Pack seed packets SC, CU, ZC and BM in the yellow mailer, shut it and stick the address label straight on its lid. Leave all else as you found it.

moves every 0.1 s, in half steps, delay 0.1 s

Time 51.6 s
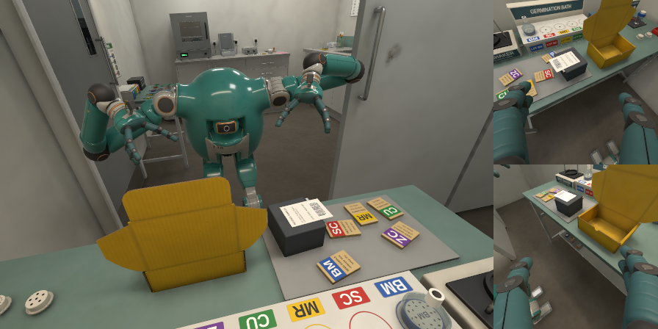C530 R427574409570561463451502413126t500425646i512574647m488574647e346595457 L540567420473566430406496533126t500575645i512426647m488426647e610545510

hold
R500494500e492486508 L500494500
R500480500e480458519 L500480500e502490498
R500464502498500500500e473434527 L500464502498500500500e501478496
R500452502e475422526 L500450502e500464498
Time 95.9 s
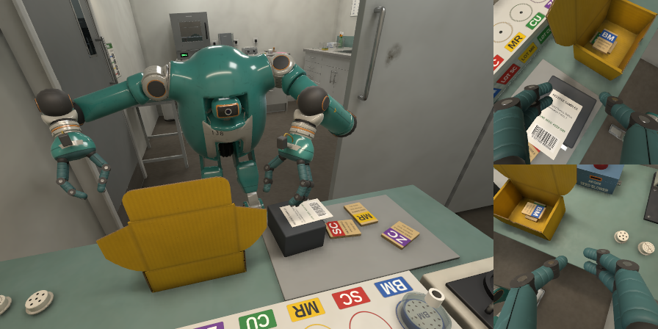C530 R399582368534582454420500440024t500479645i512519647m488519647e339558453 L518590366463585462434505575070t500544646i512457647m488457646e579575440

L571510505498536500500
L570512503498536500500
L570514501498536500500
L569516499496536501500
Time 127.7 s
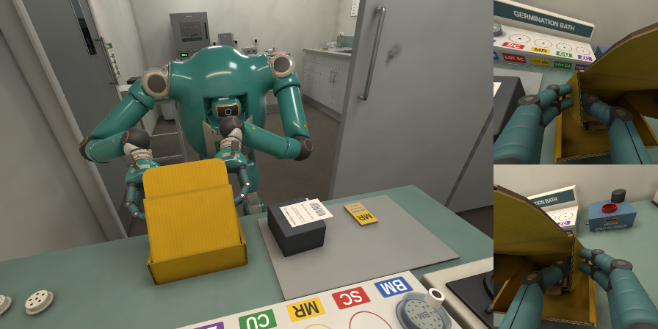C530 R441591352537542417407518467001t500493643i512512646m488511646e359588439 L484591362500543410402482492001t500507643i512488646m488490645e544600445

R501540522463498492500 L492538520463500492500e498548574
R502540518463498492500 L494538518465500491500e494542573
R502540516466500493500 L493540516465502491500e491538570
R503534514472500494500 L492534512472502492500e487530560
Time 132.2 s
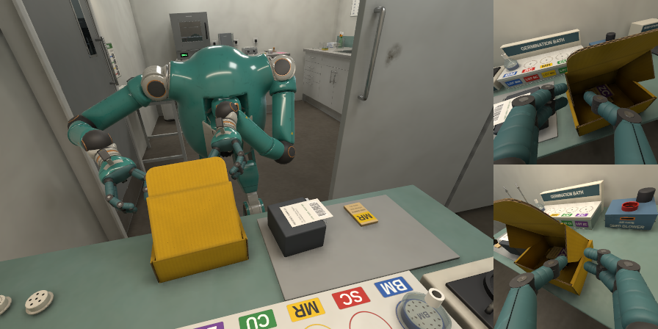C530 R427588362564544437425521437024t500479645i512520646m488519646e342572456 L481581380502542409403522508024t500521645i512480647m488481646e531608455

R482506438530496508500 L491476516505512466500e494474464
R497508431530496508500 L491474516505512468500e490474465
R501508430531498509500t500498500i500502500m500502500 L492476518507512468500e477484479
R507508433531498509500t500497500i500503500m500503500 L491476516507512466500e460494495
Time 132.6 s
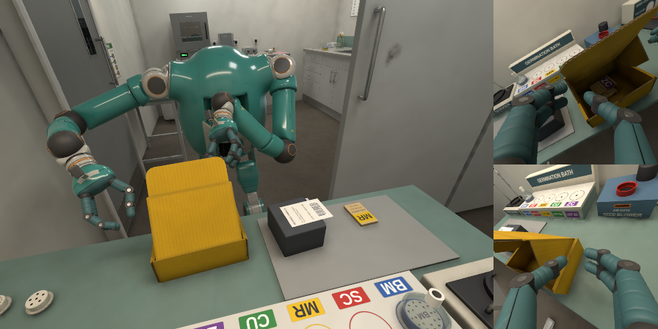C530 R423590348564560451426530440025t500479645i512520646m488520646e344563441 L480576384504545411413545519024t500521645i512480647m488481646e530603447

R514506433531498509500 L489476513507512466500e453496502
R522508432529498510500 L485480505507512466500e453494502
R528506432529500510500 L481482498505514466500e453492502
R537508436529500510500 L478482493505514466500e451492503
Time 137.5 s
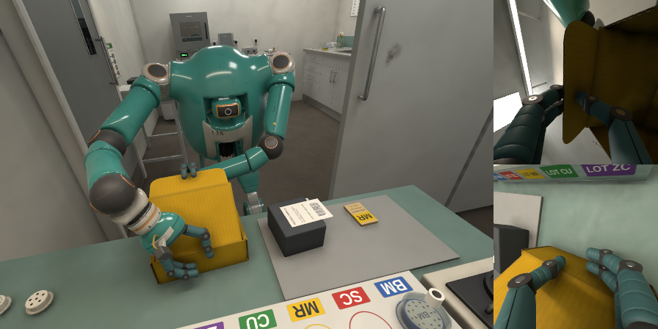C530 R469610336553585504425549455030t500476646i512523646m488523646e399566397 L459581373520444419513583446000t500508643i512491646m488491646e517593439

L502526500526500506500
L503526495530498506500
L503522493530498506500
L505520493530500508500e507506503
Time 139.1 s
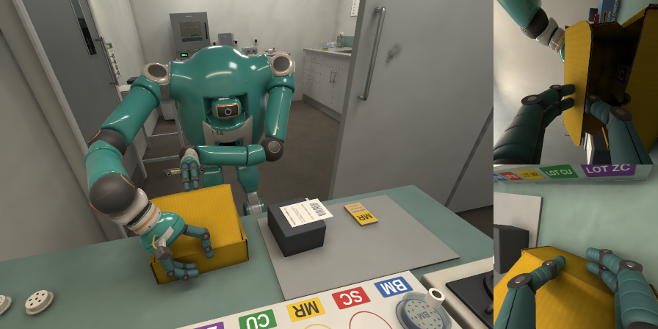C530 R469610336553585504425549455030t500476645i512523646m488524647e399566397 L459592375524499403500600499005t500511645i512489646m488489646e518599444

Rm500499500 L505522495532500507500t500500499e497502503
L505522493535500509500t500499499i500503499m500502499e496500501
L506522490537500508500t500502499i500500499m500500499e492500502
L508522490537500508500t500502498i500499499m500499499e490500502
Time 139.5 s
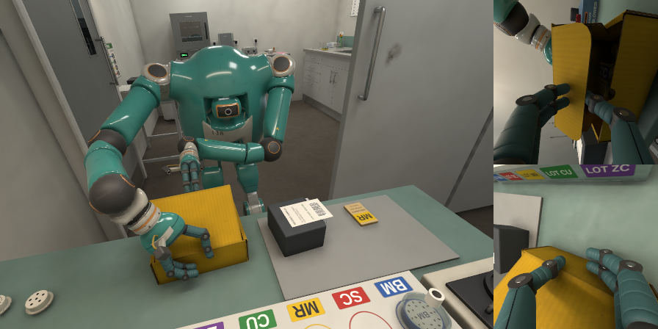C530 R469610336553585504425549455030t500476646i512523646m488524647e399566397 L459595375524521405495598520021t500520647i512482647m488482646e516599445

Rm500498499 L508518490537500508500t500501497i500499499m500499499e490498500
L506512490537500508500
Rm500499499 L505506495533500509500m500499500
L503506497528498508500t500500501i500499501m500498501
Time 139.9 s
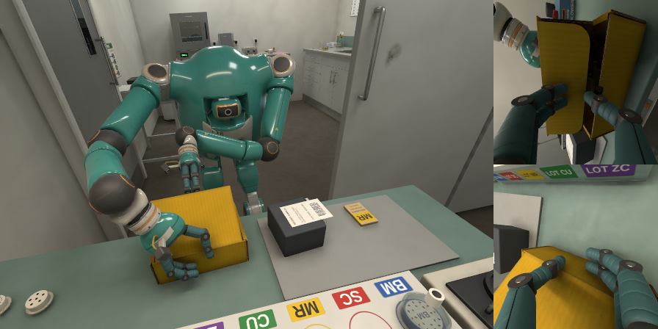C530 R469610336553585504425549455030t500476646i512523646m488522646e399566397 L459597375522544413489590543023t500521644i512481646m488481645e513598445

L503506497522498505500e490490492
L501504496513500503500m500498502e512476471
Rm500501500 Le530460450
Le534450441
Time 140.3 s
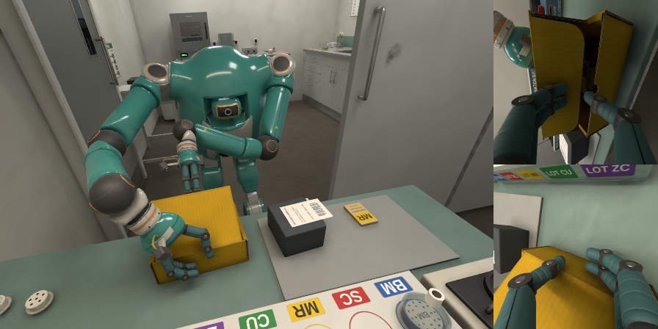C530 R469610336553585504425549455030t500476646i512523646m488522646e399566397 L459598375521553418487585551023t500521645i512480646m488480646e513596443

Lm500498501e532444442
L500500498m500497501e527440447
Le524434450
Rm500501501 L500500498502502502500e518432453
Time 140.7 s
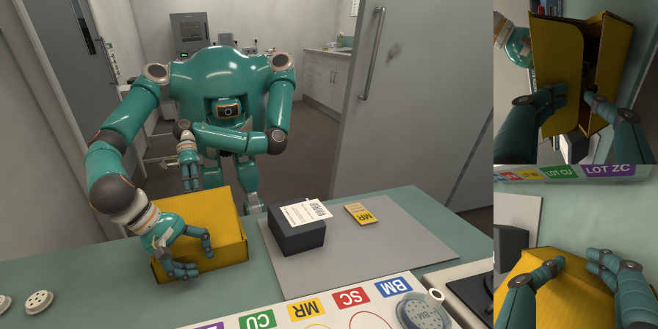C530 R469610336553585504425549455030t500476646i512523646m488523646e399566397 L459598375522552418487585551024t500521645i512480647m488480646e519584431

L500502498e515428458
Le508426461
L500502498e503422467
Rm500499500 Le497420470
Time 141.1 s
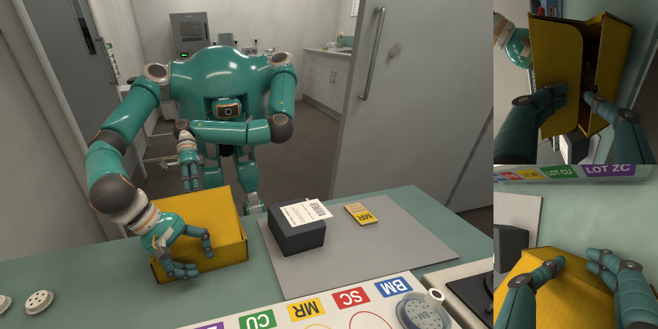C530 R469610336553585504425549455031t500476646i512523646m488524647e399566397 L459598375521552418487585551024t500521645i512480647m488479646e522565420

L500500498e492416475
Le487418480
Le482416485
Rm500499499 L500502500e477414491
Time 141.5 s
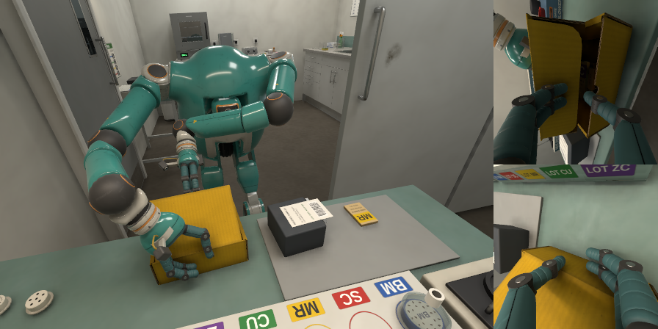C530 R469610336553585504425549455030t500476646i512523646m488523647e399566397 L459598375521552417487585551024t500521645i512480647m488479646e519547416

L500502500m500498501e473414498
L498502500504500501500t500506500i500495500m500492501e472422504
Rt500499500 L499498504511500502500t500507500i500494500m500490501e486450503
L498494509517500504500m500490501
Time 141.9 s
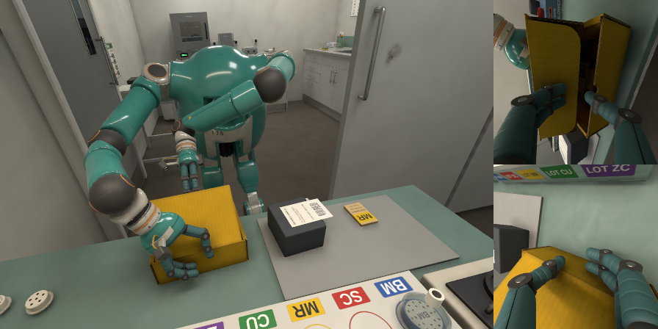C530 R469610336553585504425549455030t500476646i512523646m488522646e399566397 L459598375521554419486584553032t500525646i512477647m488474647e514532416

L496490511526500506500i500497500m500493501
L495482513531498509500
Rm500501500 L495476513535500509500
L497472513537500508500m500498500e530478497
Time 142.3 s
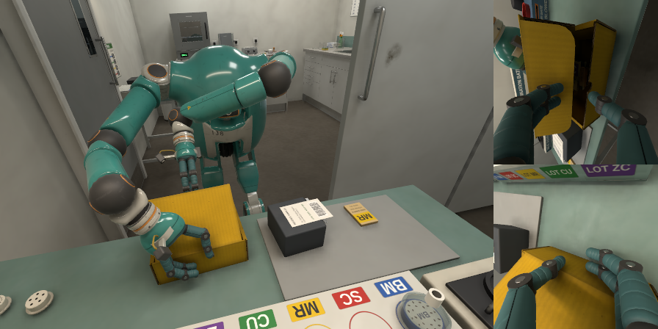C530 R469610336553585504425549455030t500476645i512523646m488523646e399566397 L458595378519571432482570569039t500528645i512474647m488469647e519530415

L498466509537500510500m500499500e530476497
L499458506535502511500
L500452502533502509500m500501500
L501444494528500508500
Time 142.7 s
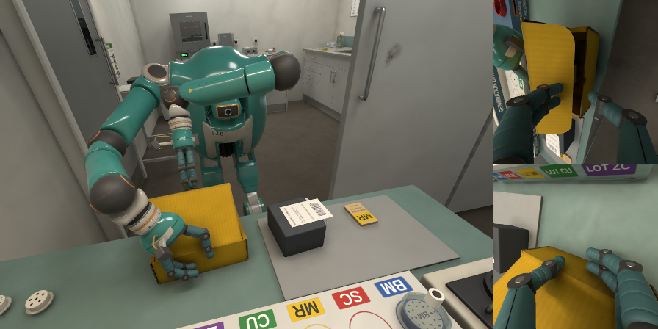C530 R469610336553585504425549455031t500475646i512523646m488523646e399566397 L458588380513586451478551583039t500528645i512474647m488469647e523526414

L504442483524500507500m500503500
L508446472520500506500m500504500
L514456452517500504500
L517468441513500503500
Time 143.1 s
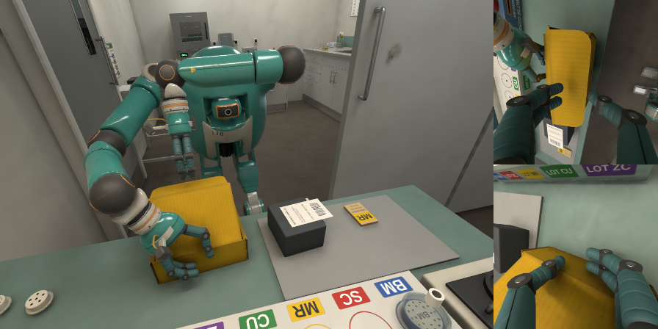C530 R469610336553585504425549455031t500475646i512523646m488523646e399566397 L459576376509594467476535591037t500528645i512474647m488472647e526522415

L516478445509500504500
L511484457507500503500
L505492476
hold
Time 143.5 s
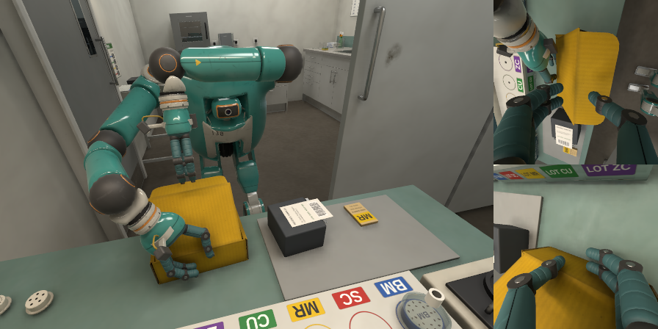C530 R469610336553585504425549455031t500475646i512523646m488523646e399566397 L462571365507596474475527593037t500528645i512474647m488474647e524521415

Rt500500499 L500500500
hold
L500504502
L499516504e502500500
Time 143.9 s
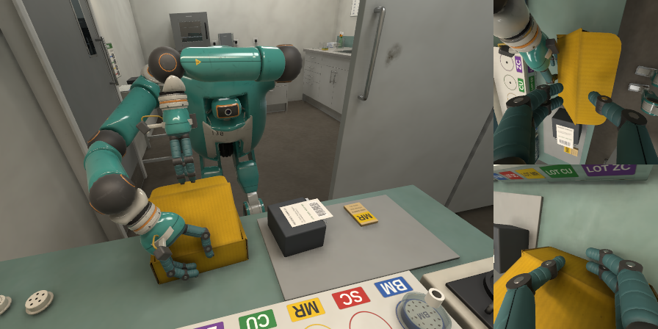C530 R469610336553585504425549455031t500475645i512523646m488523646e399566397 L462572365507596473475528593037t500528645i512474647m488474647e524521415

L499530504
Rt500501501 L499536506
L499540506
L499534504496500499500
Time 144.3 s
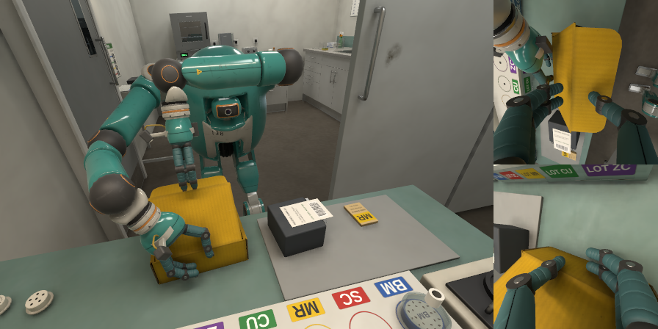C530 R469610336553585504425549455030t500476645i512523646m488523646e399566397 L462578366507596473475528593037t500528645i512474647m488474647e525523415

L499532504489500496500
L498530502478500493500
L498526502469500491500
L498518502465500491500
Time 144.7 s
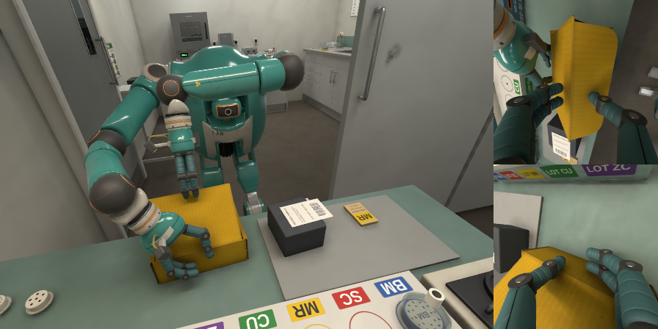C530 R469610336553585504425549455030t500476646i512523646m488523646e399566397 L462585367512590459477543587037t500528645i512474647m488474647e526526414

L498516502463500492500
Rt500499500 L498516502463500490500e490494502
L499520504463500490500e480496502
L496528509463498490500
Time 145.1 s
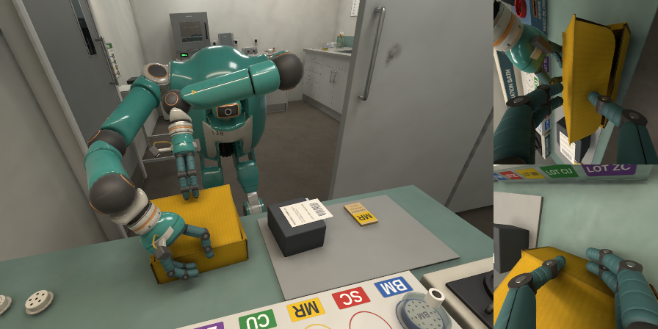C530 R469610336553585504425549455030t500476646i512523646m488523646e399566397 L462587367517577438480564574037t500527645i512474647m488474647e524526414

L495536515465498489500
L496540517465498489500
Rm500500501 L497540515467500491500
L497540515472500492500
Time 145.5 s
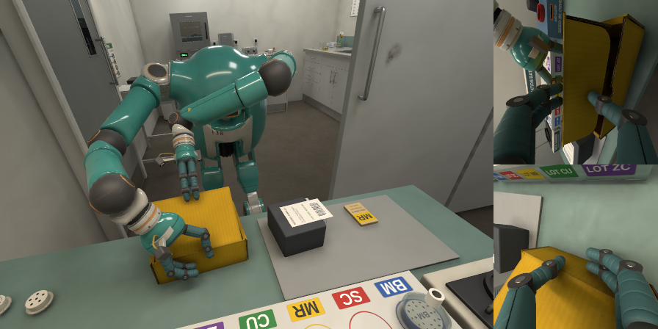C530 R469610336553585504425549455030t500476646i512523646m488523646e399566397 L461594370522556420485583554037t500527645i512473647m488473647e517530415

L499534513478500495500t500501501m500500499
Rm500499500 L498520509496500499500
L499506506515498503500m500501499e508494498
L499498504528500506500
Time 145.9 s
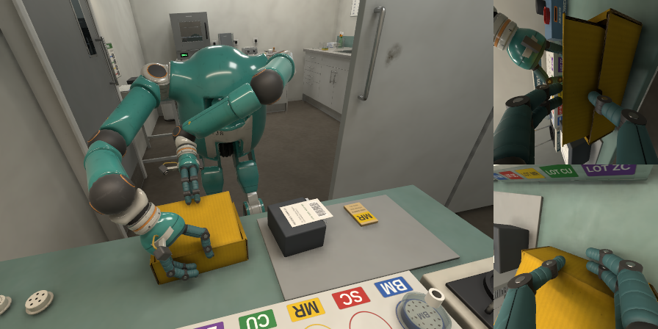C530 R469610336553585504425549455031t500476646i512523646m488523647e399566397 L460599372523548415487587547038t500528646i512473647m488472647e512536416

L499496506535500509500
L497498507537500510500i500502500m500502500
L497502507537500510500
L498506509535500511500t500499499i500503499e526496496
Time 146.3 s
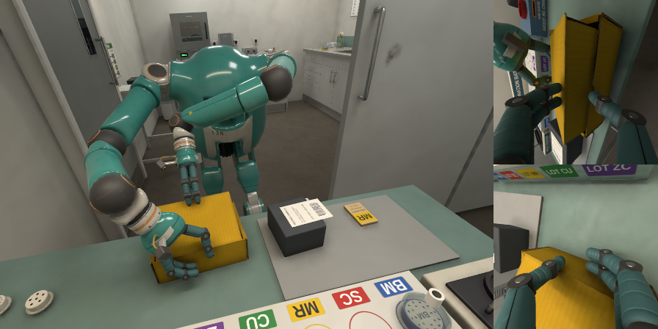C530 R469610336553585504425549455031t500476646i512523646m488523647e399566397 L460599374519572433481569570039t500528646i512472647m488472647e520533415

L498512509533500509500m500503499
L497520507526500508500i500503499m500504500
L497526507522500507500i500503499
L499526504513500505500m500503500
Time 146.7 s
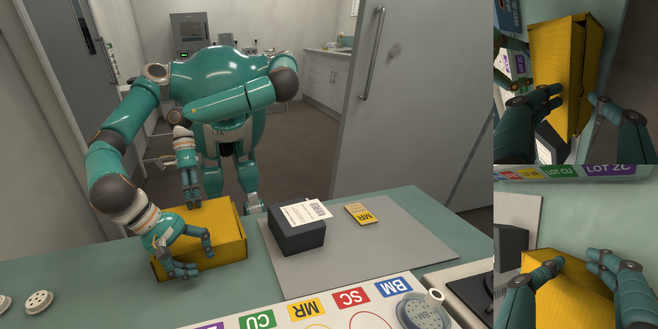C530 R469610336553585504425549455031t500476646i512523646m488523647e399566397 L459603376514584448477554581037t500527645i512473646m488473647e522534414

L498524502509500502500i500502500
L498522502506500501500i500500501m500504499
L498518502504502501500i500499501
L500512502
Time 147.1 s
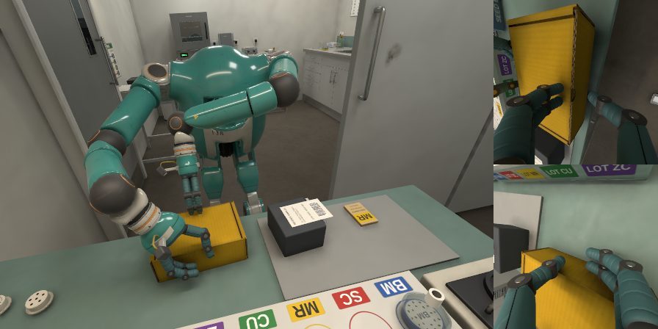C530 R469610336553585504425549455031t500476646i512523646m488523647e399566397 L459608377513588454477548585036t500527645i512474647m488473647e523538414

hold
hold
R496480493 L499486513
R489458488500498500500 L503470524500502502500t500497501i500505500m500506500
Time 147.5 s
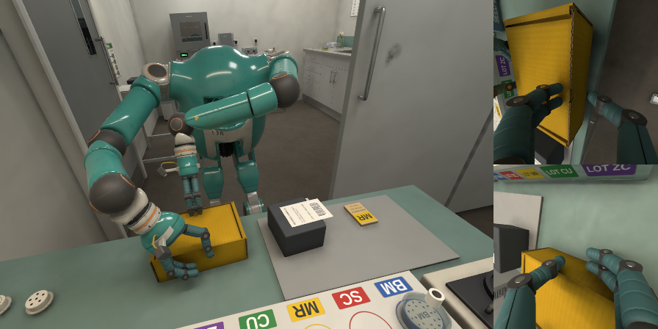C530 R469610336553585504425549455031t500476646i512523646m488523647e399566397 L459608378512588454477547585037t500527645i512473647m488473647e523538414

R481440488496494499500 L531458522495512503500t500496500i500506500m500505500e552466496
R475442491492486500500 L567462516491524504500t500495500i500506500m500504500e598462499
R473458498487476499500 L590470509489532507500t500499500i500501500m500501500e629468508
R471484509485470497500e472490504 L601478502489534507500t500494498i500504498m500504499e642478521
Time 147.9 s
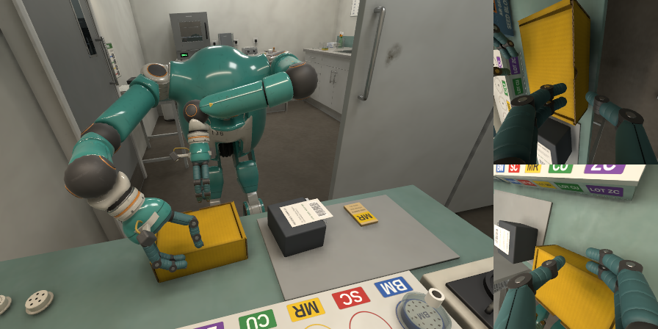C530 R464598333553585504429547447031t500475646i512523646m488523647e398560396 L468600382504586449487551585027t500523645i512479647m488479646e535533414

R471496515483468496500 L602480500487534507500t500497500i500502500m500501500e646482539
R471496515483468496500 L600480500487534505500t500494498i500505499m500504499e639482553
R470496513483466498500 L601482502487534505500t500489496i500510497m500509497e639484569
R470496513483466498500 L602482500487534505500t500498500i500502500m500502500e634484585
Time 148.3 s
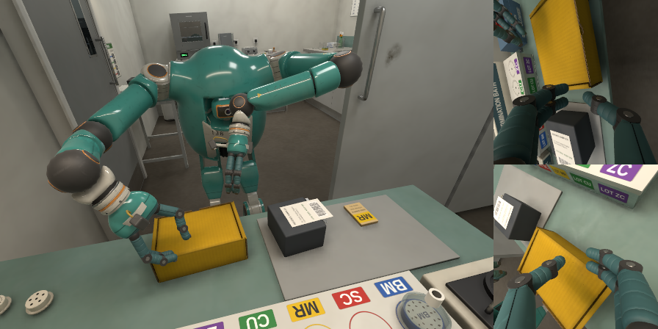C530 R457596337554584507449539424031t500475646i512523646m488523647e390559398 L492595382483580442508559580014t500516643i512485645m488484645e573527425

R470496513483468496500 L604482499487536507500t500504502i500496501m500497501e623480602
R472496514483468496500 L602482500487536507500t500507503i500494502m500495502
R470494513483466496500 L600482498487534505500
R472496512483468498500 L596486497489534505500
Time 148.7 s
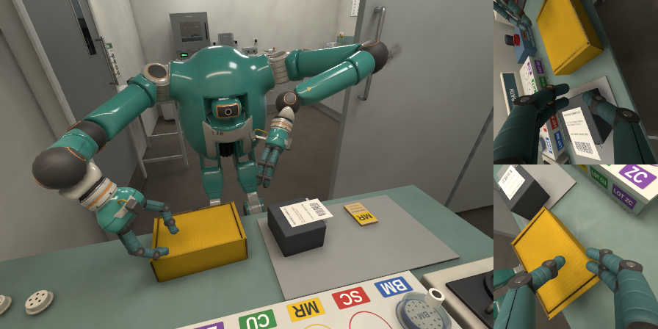C530 R451595339555583508468530410031t500475646i512523646m488523647e386560399 L511591382465574442523566571020t500519645i512482646m488482646e593524443

R477498509485474499500 L577490495491528504500
R483500508489480498500 L554494496493522504500e516466544
R485498507491482498500e497496503 L540500497495520503500e501460524
R485496505491484498500e487502505 L539498493493518504500e498462517
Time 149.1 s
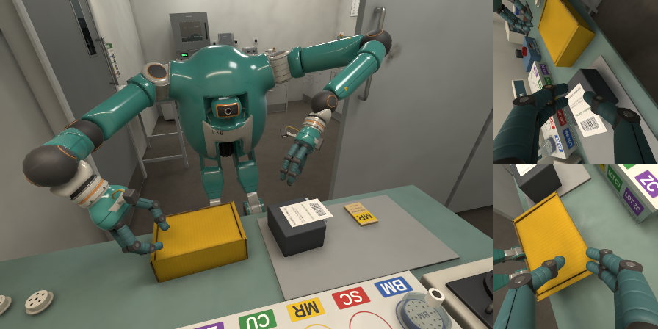C530 R447594341555583510486521403031t500475646i512523646m488523647e382559401 L526589382452569446534572561021t500520645i512481646m488482646e603518459

R487504507494486499500 L538502494494514501500e503490516
R489498505494488499500 L529500493494512501500e513512520
R491492504493490497500 L523500495494512501500e517528519
R491500506494490499500 L526506496496512501500e519540520
